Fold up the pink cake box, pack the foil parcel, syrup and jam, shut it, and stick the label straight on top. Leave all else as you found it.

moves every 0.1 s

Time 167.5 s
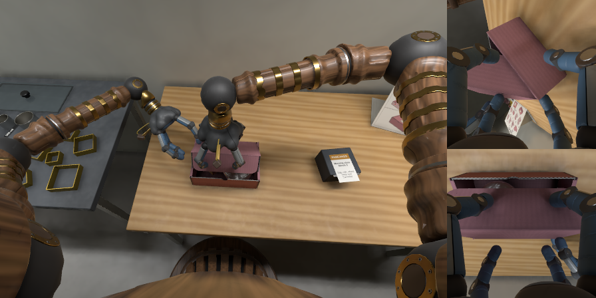C560 R500658344501600506434496575121t500429679i572498679m500569679r430500679e602571348 L469676359565554447437578502102t500560679i560500679m500439679r438500679e367614311

hold
Rt500502500i496503501 L501499498500500500500r503499500
hold
R500501499t500503500i496504500 Lr504499500
R501513499499499501500i496504500
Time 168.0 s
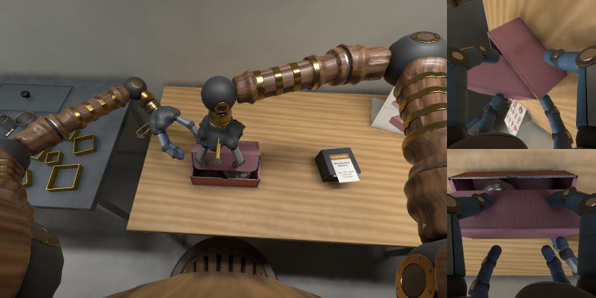C560 R500659344501600506433496574120t500429679i570498679m500569679r430500679e602572348 L469675359566555448437578502102t500560679i560500679m500439679r437500679e367614310

R502525499498498501500i496505500 Lr505499500
R502525496502499500500
R501517494508500499500 Lr506499500
R500512494508501500500 Lr506499499
R500510494e497504500 L500499498
